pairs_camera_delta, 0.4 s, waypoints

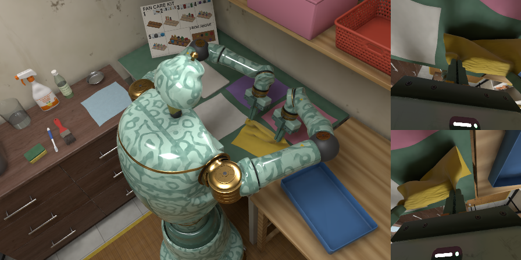R 347 34 1325, -16 74 65, 53 62 -58, 3. L 253 -59 1411, -13 78 62, 64 54 -55, 2. Base. Camera 1237, -14 -60 -79

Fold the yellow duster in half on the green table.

R: position x=+16 y=+3 z=+20 rotation rx=-0.2 ry=-0.1 rz=+0.4 grip=+2 | L: position x=+15 y=+4 z=+22 rotation rx=-0.2 ry=-0.7 rz=-0.1 grip=-1 | base forward=+0 left=+0 turn_left=+0.0
